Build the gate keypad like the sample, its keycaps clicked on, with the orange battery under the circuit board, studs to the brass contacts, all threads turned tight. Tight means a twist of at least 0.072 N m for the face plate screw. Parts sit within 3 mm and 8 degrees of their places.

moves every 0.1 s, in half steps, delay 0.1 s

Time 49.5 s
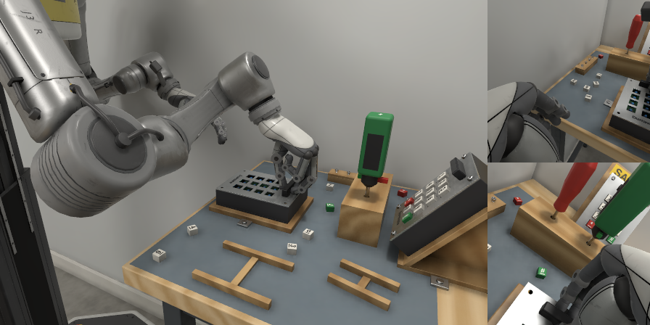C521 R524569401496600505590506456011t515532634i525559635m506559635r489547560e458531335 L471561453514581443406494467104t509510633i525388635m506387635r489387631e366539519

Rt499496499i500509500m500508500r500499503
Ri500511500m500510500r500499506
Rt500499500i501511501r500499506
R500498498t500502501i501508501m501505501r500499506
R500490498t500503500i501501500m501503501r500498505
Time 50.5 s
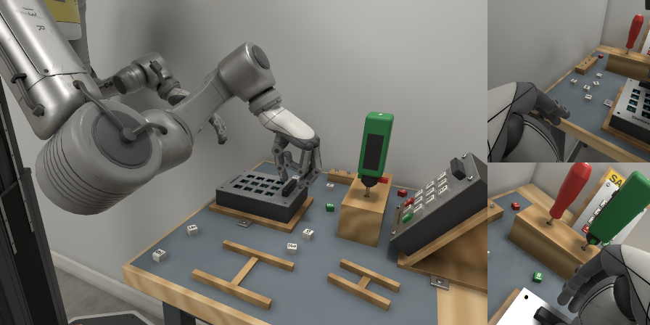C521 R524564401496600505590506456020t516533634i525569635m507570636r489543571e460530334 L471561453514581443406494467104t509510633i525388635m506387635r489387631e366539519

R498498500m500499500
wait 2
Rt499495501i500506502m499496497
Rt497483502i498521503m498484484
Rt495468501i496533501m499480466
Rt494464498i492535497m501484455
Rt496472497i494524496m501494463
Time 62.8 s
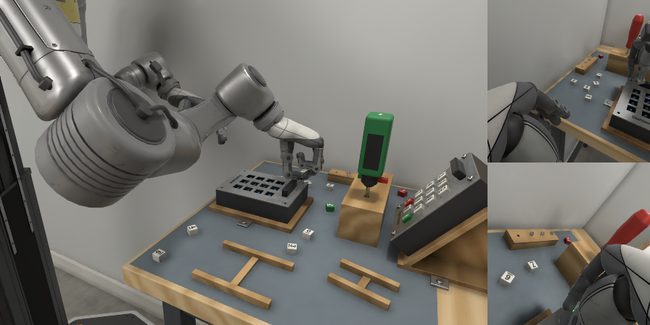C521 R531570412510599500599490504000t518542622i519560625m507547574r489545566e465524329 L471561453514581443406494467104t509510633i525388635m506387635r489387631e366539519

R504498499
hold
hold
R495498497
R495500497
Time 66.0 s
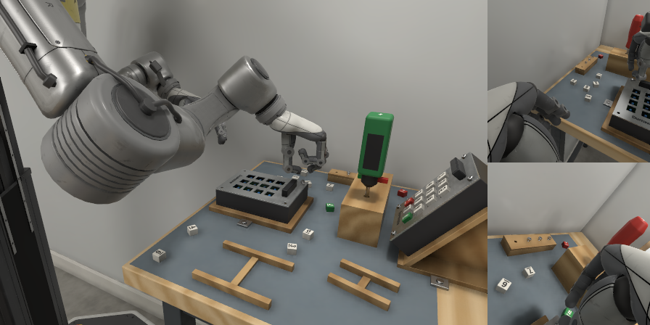C521 R533566413510599501599490504003t517537622i519565623m507546580r489543571e467523330 L471560453514581443406494467104t509510633i525388635m506387635r489387631e366539519

R574484567e557478573
R577494571e551478583
R577502571e544478589
R574512566e536478588
R569522561e527482586
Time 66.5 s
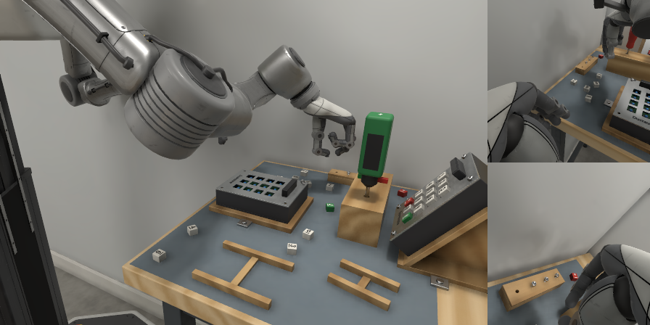C521 R553563430509600500600491504003t517537622i519565624m507547580r489543571e481517350 L471561453514581443406494467104t509510633i525388635m506387635r489387631e366539519

R553526546e516486572
R533530530e505494550
R515522513
R502512502
hold
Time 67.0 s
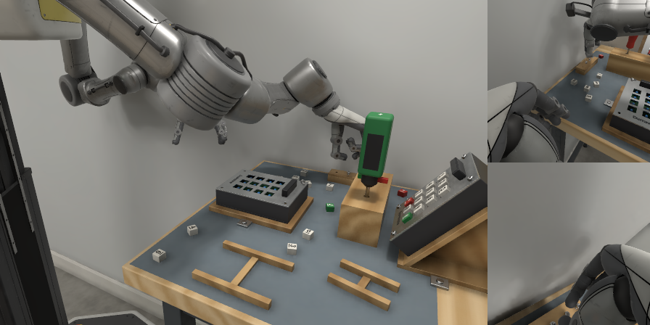C521 R565570441509600500599491504003t517537622i519565624m507547580r489543571e485514367 L471561453514581443406494467104t509510633i525388635m506387635r489387631e365539519

hold
hold
hold
hold
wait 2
R497514497
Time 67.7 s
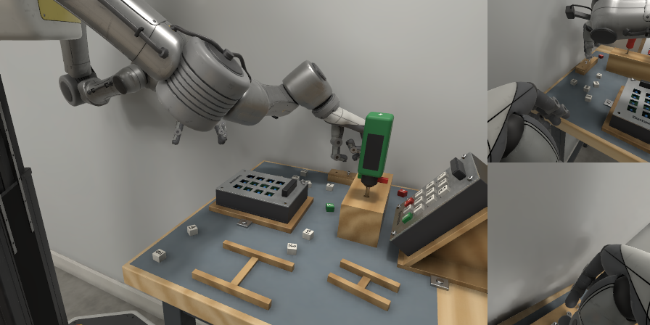C521 R565571441510599501599490504003t517537622i519565624m507547580r489543571e484514367 L471561453514581443406494467104t509510633i525388635m506387635r489387631e365539519

R499528496
R500534498
R498528498500500498500
R496516499
hold
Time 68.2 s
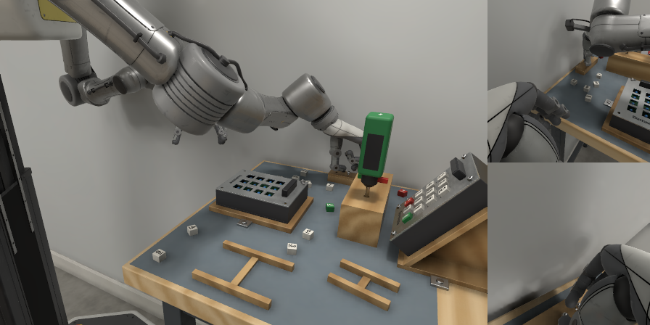C521 R565578441510599500599490504003t517537622i519565624m507547580r489543571e483516369 L471561453514581443406494467104t509510633i525388635m506387635r489387631e365539519

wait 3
Rt500501500i500499500
Rt501504500i501495500
hold
Rt501504500i501495500
Rt501504500i500495500
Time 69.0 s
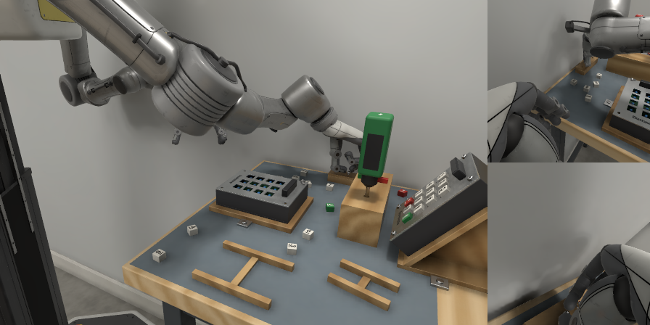C521 R565578441511599500599489504000t518540622i519561624m507547580r489543571e482516369 L471561453514581443406494467104t509510633i525388635m506387635r489387631e365539519

Rt501504500i500495500
Rt500501500i500499499
R500494498t500503499i500497498m500500498r500500498
R500488498m500500497r500500497
R498478498t501504498i501496498m500500496r500500497
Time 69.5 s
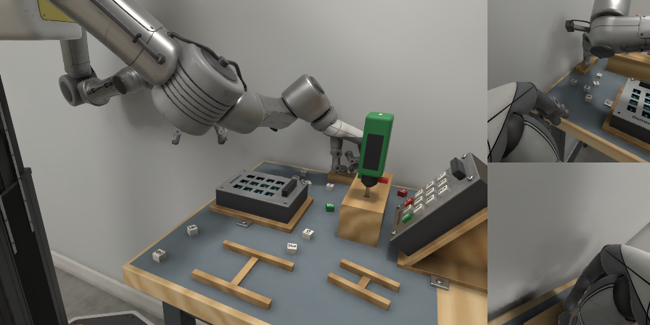C521 R565577441511599500599489504000t518541623i519559624m507547579r489543570e482516369 L471561453514581443406494467104t509510633i525388635m506387635r489387631e365539519

R493472495m500500497r500500497
R479464490e505496474
R464458483t500504499m500500497r500501498e502500461
R443458474e491508449
R427460465e483514440
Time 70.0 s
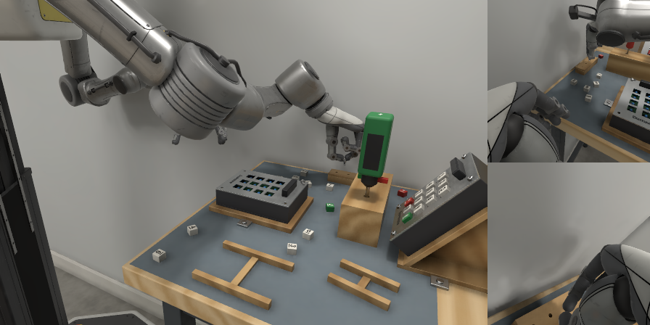C521 R558567438511599500599489504000t518541623i520559624m507547574r489544566e482517359 L471561453514581443406494467104t509510633i525388635m506387635r489387631e365539519

R418466461e476518440
R416474461e471518443
R413480460e468518448
R411484460e466518450
R411488460e462520451
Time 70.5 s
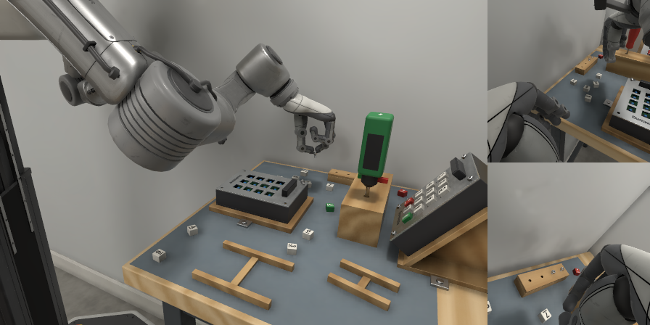C521 R538561428512599501599488504000t518541623i520559624m507547574r489544566e476521346 L471561453514581443406494467104t509510633i525388635m506387635r489387631e365539519

R411490460e461518453
R411494460e459518456
R411498460e456518457
R411500458e454516457
R411502460e450514460
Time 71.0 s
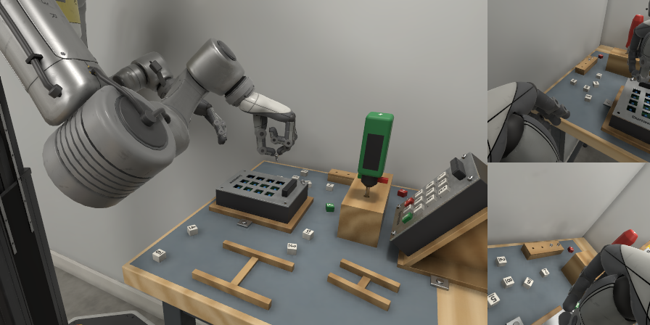C521 R515559418511599501599488504000t518541623i520559624m507547574r489544566e464526333 L471560453514581443406494467104t509510633i525388635m506387635r489387631e366539519

R411508460e448514460
R412514462e446514459
R420520464e447512463
R432524470e450508468
R452528478e462504476
